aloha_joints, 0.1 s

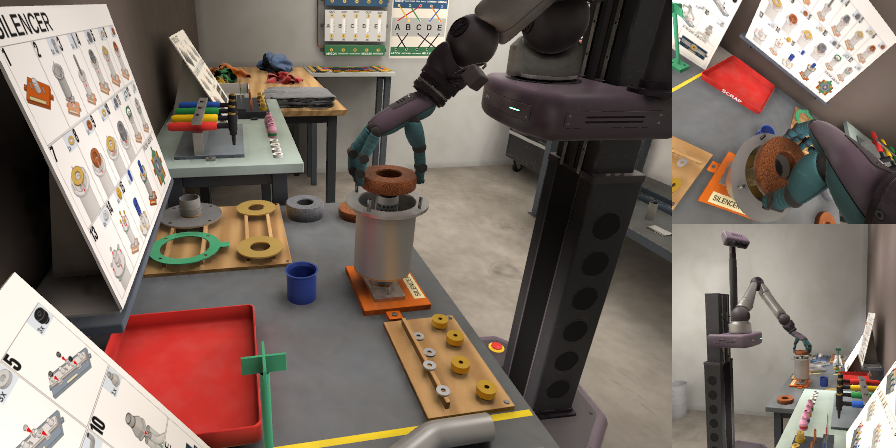R joints -89 51 -60 131 -55 -16 111, 406 185 214, 0 0 -100, 100 -3 0, 85, tips 14 -2 125, 21 97 125, 4 98 125, -13 94 121, -28 94 107. Torso joints 781. Base. Camera 601 894 469, -14 -90 -42, -99 14 2
[-1.556, 0.892, -1.049, 2.289, -0.963, -0.287, 1.932, 0.88, 0.014, -0.002, 0.125, 0.021, 0.097, 0.125, 0.004, 0.098, 0.125, -0.013, 0.094, 0.121, -0.028, 0.094, 0.107, 0.781, 0.000, 0.000, 0.000]

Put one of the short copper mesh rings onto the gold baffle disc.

[-1.556, 0.901, -1.048, 2.288, -0.957, -0.293, 1.931, 0.73, 0.014, 0.020, 0.126, 0.021, 0.085, 0.127, 0.004, 0.091, 0.125, -0.012, 0.090, 0.121, -0.028, 0.094, 0.107, 0.781, 0.000, 0.000, 0.000]
